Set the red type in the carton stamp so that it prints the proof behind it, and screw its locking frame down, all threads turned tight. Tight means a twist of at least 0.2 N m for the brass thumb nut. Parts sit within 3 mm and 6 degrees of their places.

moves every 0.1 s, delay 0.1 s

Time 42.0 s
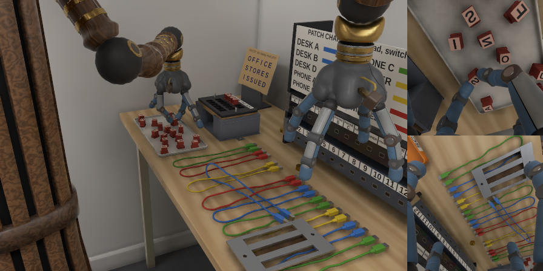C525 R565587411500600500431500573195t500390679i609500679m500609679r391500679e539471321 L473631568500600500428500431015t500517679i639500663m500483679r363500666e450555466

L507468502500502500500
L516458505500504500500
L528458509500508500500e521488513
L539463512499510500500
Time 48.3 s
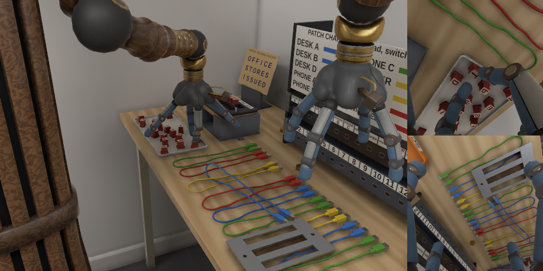C525 R565587411500600500431500573195t500390679i609500679m500609679r391500679e539471321 L492628521500600500525500403022t500521679i644500659m500479679r354500658e452529429

L499508500t500497500i502500498m500503500
L498504499t500494500m500505500
Lm500505500
L499500500t500494500m500506500
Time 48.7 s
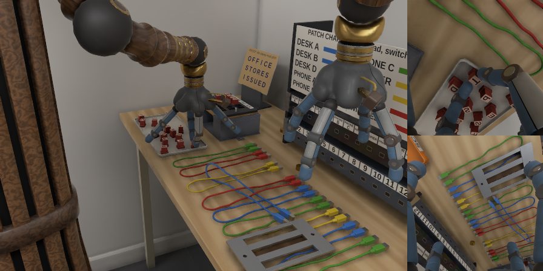C525 R565587411500600500431500573195t500390679i609500679m500609679r391500679e539471321 L493632521500600500525500403017t500518679i643500660m500481679r354500658e452530430

Lt500498499m500503499
Lt500497498i501500499m500504497r503500503
Li499500500r504500504
Li499500501
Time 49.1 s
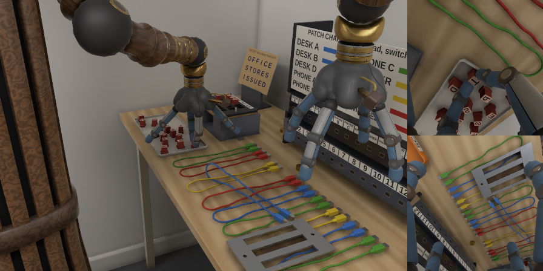C525 R565587411500600500431500573195t500390679i609500679m500609679r391500679e539471321 L493632521500600500525500403013t500516680i643500661m500483680r354500658e452530431

Lr503500502
L498495500
L498490500
L499482500500501500500
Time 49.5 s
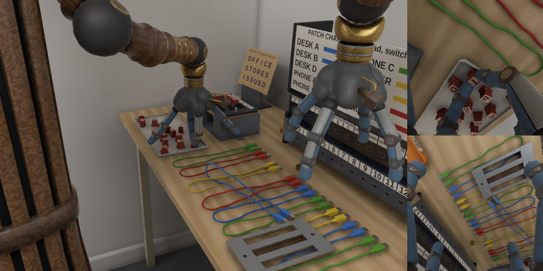C525 R565587411500600500431500573195t500390679i609500679m500609679r391500679e539471321 L492632521500600500525500403012t500515679i641500662m500483679r362500665e452530430

L500476501500503500500
L503474506500511500500
L507476510500521500500
L509478515500531500500i499500501r495500496
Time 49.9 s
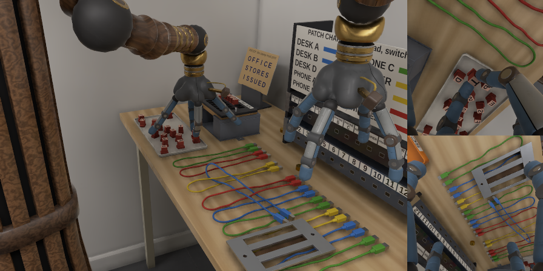C525 R565587411500600500431500573195t500390679i609500679m500609679r391500679e539471321 L494621523500600500512500401012t500515679i641500662m500483679r364500666e452530430

L511480517499540500500
L512483519500545500500
L513485520500547500500
L514486520500548500500
